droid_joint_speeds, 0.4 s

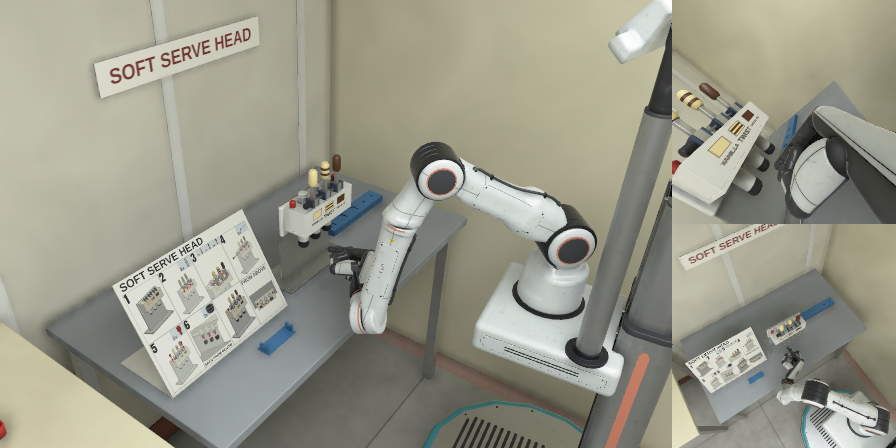R joints -34 54 113 119 -103 106, 640 48 134, 96 -26 -9, -26 -96 0, 0, tips 30 63 114, 25 67 176, 9 62 106, -14 57 94, -31 55 85. Torso joints 528. Base. Camera -67 1296 1128, 41 -74 -53, -87 -50 1

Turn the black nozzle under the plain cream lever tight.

[-0.34, -0.16, 0.39, 0.35, -0.07, 0.26, 1.00, 0.000, 0.000, 0.000, 0.000, 0.000, 0.000, 0.000, 0.000, 0.000, 0.000, 0.000, 0.000, 0.000, 0.000, 0.000, 0.000, 0.000, 0.000, 0.000]
